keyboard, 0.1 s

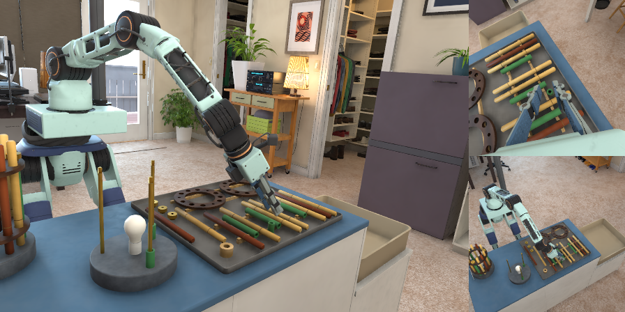R 121 337 820, 51 81 28, 47 1 -88, 30. Base. Camera 1131, 2 25 97, 100 -7 0

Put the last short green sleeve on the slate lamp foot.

> d1
